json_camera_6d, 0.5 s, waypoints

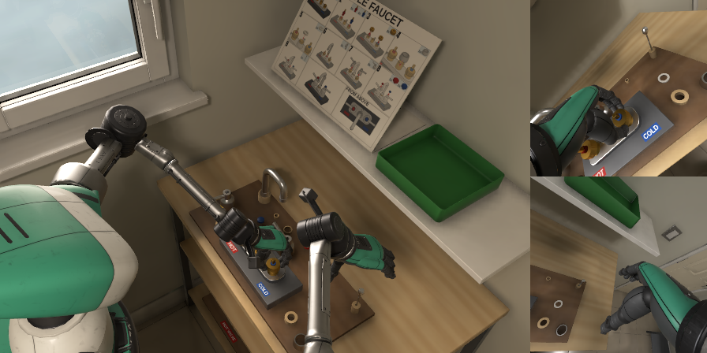R 185 192 1074, -2 68 73, 95 -21 23, 96, tips 15 -12 123, 21 106 124, 4 106 125, -13 107 122, -28 104 102. L 19 227 1362, -2 69 72, -92 26 -28, 30, tips 15 -25 124, 24 -71 125, 7 -71 125, -10 -41 57, -21 -41 51. Base. Camera 1237, 2 -69 -73
{"right": {"position": [0.185, 0.192, 1.074], "rotation": [-0.310, -0.697, 0.647, 0.951, -0.213, 0.226], "gripper": 0.096, "thumb": [0.015, -0.012, 0.123], "index": [0.021, 0.106, 0.124], "middle": [0.004, 0.106, 0.125], "ring": [-0.013, 0.107, 0.122], "little": [-0.028, 0.104, 0.102]}, "left": {"position": [0.019, 0.227, 1.362], "rotation": [0.380, 0.676, -0.631, -0.925, 0.261, -0.277], "gripper": 0.030, "thumb": [0.015, -0.025, 0.124], "index": [0.024, -0.071, 0.125], "middle": [0.007, -0.071, 0.125], "ring": [-0.010, -0.041, 0.057], "little": [-0.021, -0.041, 0.051]}, "base": [0.000, 0.000, 0.000]}

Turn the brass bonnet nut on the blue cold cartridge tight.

{"right": {"position": [0.185, 0.193, 1.073], "rotation": [-0.310, -0.697, 0.647, 0.951, -0.213, 0.225], "gripper": 0.096, "thumb": [0.015, -0.012, 0.123], "index": [0.021, 0.106, 0.124], "middle": [0.004, 0.106, 0.125], "ring": [-0.013, 0.107, 0.122], "little": [-0.028, 0.104, 0.102]}, "left": {"position": [0.019, 0.227, 1.362], "rotation": [-0.303, 0.682, -0.666, -0.953, -0.232, 0.195], "gripper": 0.015, "thumb": [0.016, -0.041, 0.120], "index": [0.023, -0.061, 0.123], "middle": [0.006, -0.062, 0.122], "ring": [-0.010, -0.042, 0.056], "little": [-0.021, -0.041, 0.051]}, "base": [0.000, 0.000, 0.000]}
